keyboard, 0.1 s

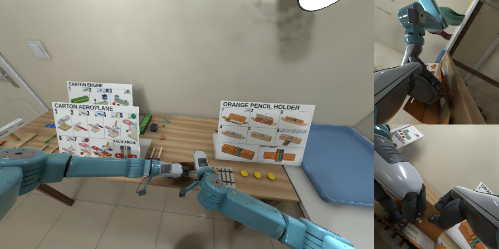R 46 512 316, -2 91 42, -5 -42 90, 0, tips 16 36 124, 21 51 125, 4 52 124. L -11 549 282, 48 82 30, -87 47 11, 2, tips 15 -38 124, 21 -55 125, 4 -56 125. Base. Head 3 41. Camera 570, 0 66 75, 100 0 0

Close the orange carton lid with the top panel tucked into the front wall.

R> w4 k2 z4 thumb 0 -1 0 index 0 1 0 middle 0 1 0 L> z11
